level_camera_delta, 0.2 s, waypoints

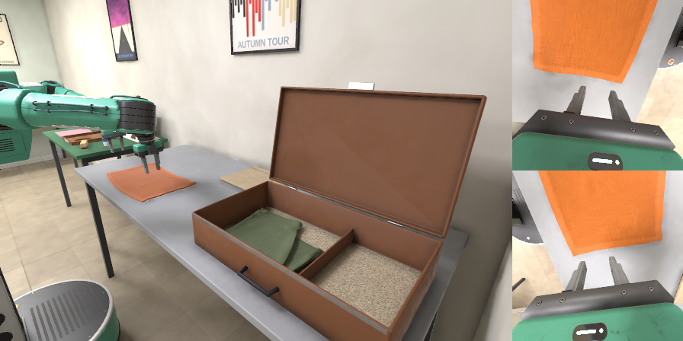R -464 413 1152, 4 100 2, 69 -4 73, 44. L -772 413 1475, 3 100 3, -75 4 -66, 45. Base. Camera 1345, 0 35 94, 100 1 0

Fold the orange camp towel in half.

R482521479500495500500 L479522484500504499500 B500500500
